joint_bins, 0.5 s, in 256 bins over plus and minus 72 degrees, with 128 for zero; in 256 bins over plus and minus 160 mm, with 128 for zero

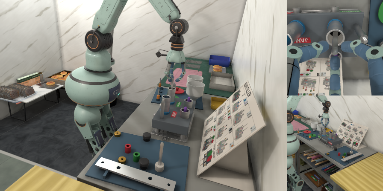R joints 6 19 112 1 45 -65, 444 -46 220, 0 0 -100, 52 85 0, 23, tips 0 -20 146, 17 10 146, -17 10 146. Torso joints 313. Base. Camera 604 -993 543, -29 87 -41, 94 34 5

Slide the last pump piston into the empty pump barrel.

146 127 113 130 145 109 45 128 128 128 128 128 128 128 128 128 128 128 128 128
